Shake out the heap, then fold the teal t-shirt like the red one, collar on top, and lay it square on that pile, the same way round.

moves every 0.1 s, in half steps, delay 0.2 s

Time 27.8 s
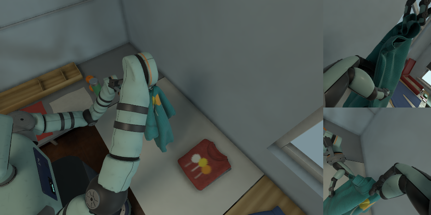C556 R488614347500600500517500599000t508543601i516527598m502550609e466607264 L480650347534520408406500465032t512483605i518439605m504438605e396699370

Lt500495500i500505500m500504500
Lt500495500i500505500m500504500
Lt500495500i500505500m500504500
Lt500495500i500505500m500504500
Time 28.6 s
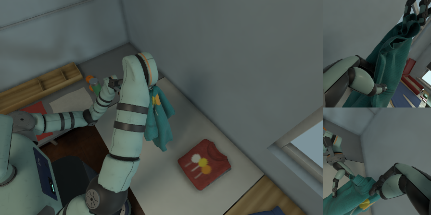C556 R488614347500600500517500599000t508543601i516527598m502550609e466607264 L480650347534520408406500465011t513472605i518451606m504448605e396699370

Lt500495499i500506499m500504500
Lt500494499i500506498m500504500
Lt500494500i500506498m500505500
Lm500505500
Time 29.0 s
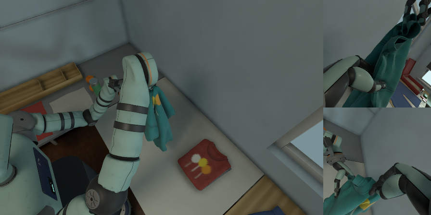C556 R488614347500600500517500599000t508543601i516527598m502550609e466607264 L480650347534520408406500465001t513468605i518456606m504453605e396699370

Lt500499499i500501500m500505500
Lm500505500
Lt500497498i499502499
Lt501488497i499506498m500502498
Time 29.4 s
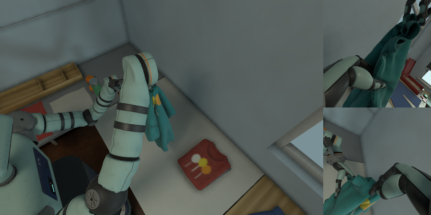C556 R488614347500600500517500599000t508543601i516527598m502550609e466607264 L480650347534520408406500465000t512468606i518456606m504457606e396699370

Lt502481494i499509496m500503497
Lt502478492i499512495m500505496
hold
Li497512495
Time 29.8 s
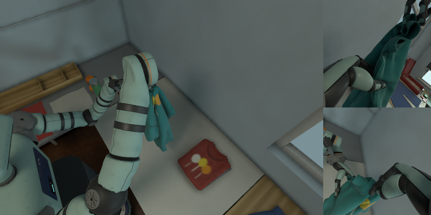C556 R488614347500600500517500599000t508543601i516527598m502550609e466607264 L480650347534520408406500465000t513466605i519456606m503457606e396699370

Lm501506497
Li496510495
Li497511495
hold
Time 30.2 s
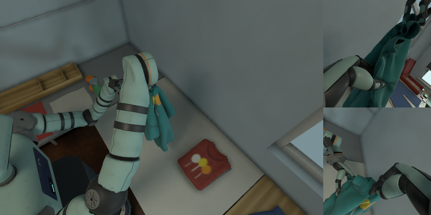C556 R487614347500600500517500599000t508543601i516527598m502550609e466607264 L480650347534520408406500465000t511465605i519457606m503456606e396699370

Li498512495
hold
hold
hold
hold
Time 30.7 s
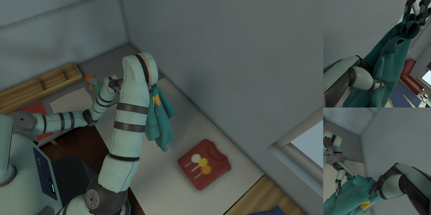C556 R487614347500600500517500599000t508543601i516527598m502550609e466607264 L480650347534520408406500465000t511465605i517456606m503456606e396699370

hold
R495496497505508503500 L486488515510498500500
R491496496511518507500 L474478533518494500500
R489498493513520507500 L470472538520492501500
R491498494510520509500 L470472540520494501500
R491496494510520509500 L472474541520494501500
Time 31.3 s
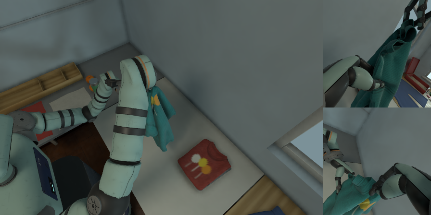C556 R486614347497600506527495596000t508543601i516527598m502550609e468606259 L476647353538530412408504462000t511465605i517456606m503456606e394695377

R491496494512520509500 L472476539520494501500e490474533
R491498494512522509500 L473474537520494501500e491472529
R493498494511522507500 L473472537520492501500e488470532
R491496494511520507500 L473470535520492501500e486466532
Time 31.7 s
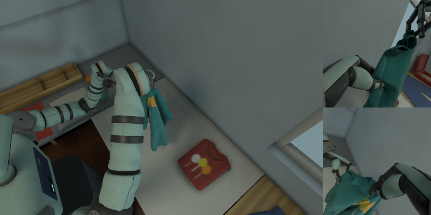C556 R485614346492598516543489590000t508543601i516527598m502550609e470606253 L470642363541544420410509458000t511465605i517456606m503456606e391689385

R489498495511518507500 L474468533520494501500e487464530
R489498495509518504500 L475468529521492505500e489458528
R491500496508518502500 L478470524523490508500
R493500496506516499500 L481468520525492508500
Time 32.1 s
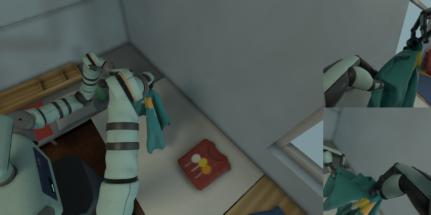C556 R483614346490596525556485581000t508543601i516527598m502550609e470605248 L465637371545556431412515455000t511465605i517456606m503456606e388680392

R490500498506516499500 L481468518523492508500
R490500498508518500500 L481466520523490506500
R490500498508518500500 L481466520523490506500
R490500498508516502500e491488494 L481466518523492508500
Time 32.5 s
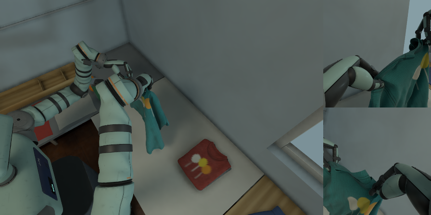C556 R481615347494595531566480572000t508543601i516527598m502550609e469603245 L461631376546570446414518452000t511465605i517456606m503456606e385669398

R490500498508516502500 L481466518523492508500
R490500498506516499500 L481466518523490508500
R491500496506516499500 L481464518523490508500
R491500496508518500500 L481466518523492508500
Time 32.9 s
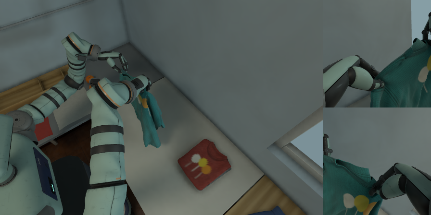C556 R480616347498593538575477562000t508544600i516527598m502550609e467600243 L457624381545581462417522449000t511465605i517456606m503456606e382657401

R493500496506516499500 L481468518521492505500e498466501
R495500497502510499500t509525483i498489492 L487478511514494503500
hold
hold
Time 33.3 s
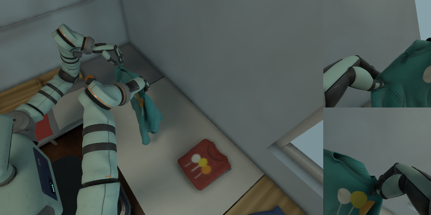C556 R478616347502591542581474552000t509545600i516528599m502550609e466598243 L454619385543587477418526448000t511465605i517456606m503456606e381649402

R501496494500500500500
R501496494
hold
hold
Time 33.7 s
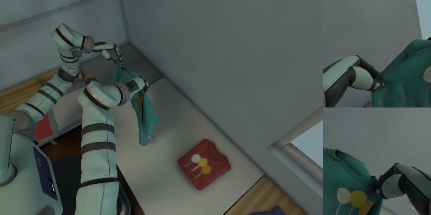C556 R478616347502591542581474552000t509545600i516528599m502550609e465598243 L454619386542588477419526448000t511465605i517456606m503456606e381649402

hold
hold
hold
hold
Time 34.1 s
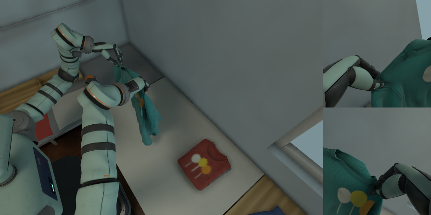C556 R478616347502591542581474552000t509545600i516528599m502550609e465598243 L454619386542588477419526448000t511465605i517456606m503456606e381649402

hold
hold
hold
hold
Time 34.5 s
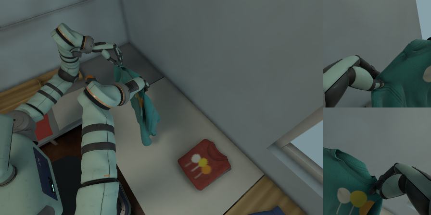C556 R478616347502591542581474552000t509545600i516528599m502550609e466598243 L454619386542588477419526448000t511465605i517456606m503456606e381649402

hold
hold
hold
hold
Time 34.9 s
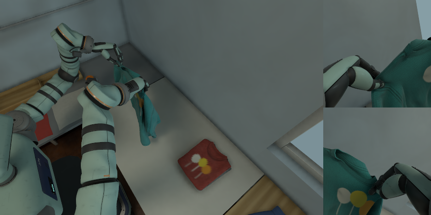C556 R478616347502591542581474552000t509545600i516528599m502550609e465598243 L454619386542588477419526448000t511465605i517456606m503456606e381649402

hold
hold
hold
hold
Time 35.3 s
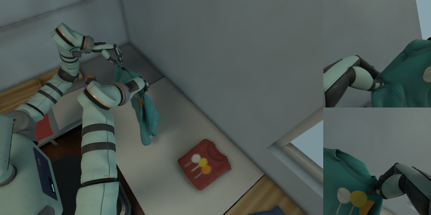C556 R478616347502591542581474552000t509545600i516528599m502550609e466598243 L454619386542588477419526448000t511465605i517456606m503456606e381649402

hold
hold
hold
hold
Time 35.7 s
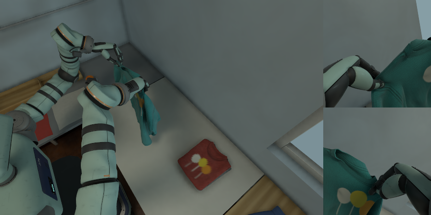C556 R478616347502591542581474552000t509545600i516528599m502550609e466598243 L454619386542588477419526448000t511465605i517456606m503456606e381649402

hold
hold
hold
hold
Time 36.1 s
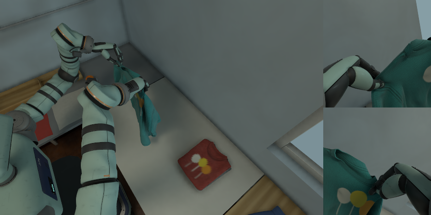C556 R478616347502591542581474552000t509545600i516528599m502550609e466598243 L454619386542588477419526448000t511465605i517456606m503456606e381649402

hold
hold
hold
hold
